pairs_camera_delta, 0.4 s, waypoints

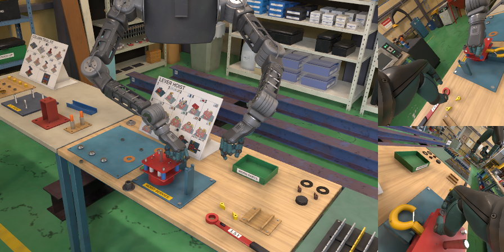R -51 148 1574, -3 88 47, 85 27 -45, 12, tips 18 28 106, 17 67 108, 6 43 72, -10 40 64. L 153 106 1384, -2 88 47, 93 -16 34, 17, tips 15 -25 125, 15 -70 125, 6 -43 74, -10 -40 66. Base. Camera 947, 2 -89 -46

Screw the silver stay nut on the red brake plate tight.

R: position x=+1 y=-1 z=-2 rotation rx=+0.6 ry=-23.0 rz=-12.8 grip=-8 thumb thumb_x=+0 thumb_y=+5 thumb_z=+1 index index_x=+1 index_y=-5 index_z=+0 middle middle_x=+0 middle_y=+0 middle_z=+1 ring ring_x=+0 ring_y=+0 ring_z=+1 | L: position x=+0 y=+0 z=+0 thumb thumb_x=+0 thumb_y=+0 thumb_z=+0 index index_x=+0 index_y=+1 index_z=+0 middle middle_x=+0 middle_y=+0 middle_z=+0 ring ring_x=+0 ring_y=+0 ring_z=+0 | base forward=+0 left=+0 turn_left=+0.0
